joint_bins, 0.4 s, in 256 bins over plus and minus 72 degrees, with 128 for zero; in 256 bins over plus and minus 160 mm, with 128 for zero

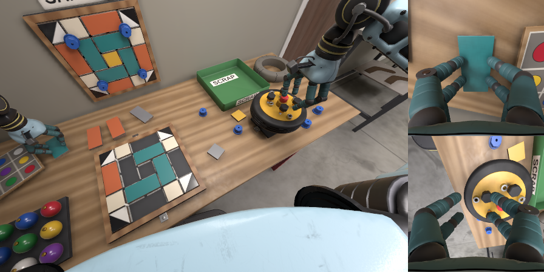R joints 97 86 -76 118 -80 107 -146, 374 -369 220, 1 0 -100, 100 1 1, 42, tips 19 -29 131, 19 29 131, -19 29 131, -19 -29 131. L joints 76 57 -84 54 88 -81 -59, 540 490 23, 1 0 -100, -56 83 0, 32, tips 18 24 131, 19 -24 131, -19 -24 131, -19 24 131. Torso joints 692. Base. Head -14 57. Camera 119 -18 529, 52 -13 -84, -25 -97 0

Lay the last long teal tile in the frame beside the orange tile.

128 129 128 129 128 128 128 96 128 128 128 128 128 128 128 128 128 128 128 128 135 134 130 140 126 118 133 39 128 130 129 128 126 130 128 126 129 128 130 129 128 128 128 128 128 128
